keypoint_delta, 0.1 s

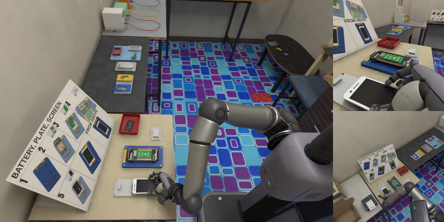R -30 768 274, -72 70 -2, -3 -1 100, 27, tips 13 13 105, 13 67 105, 5 37 53, -9 35 47. Base. Camera 802, 3 76 65, 100 -4 0

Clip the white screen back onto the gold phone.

R500493500499500516500501485t501514498i501487498m500500500r499500500 B500500500
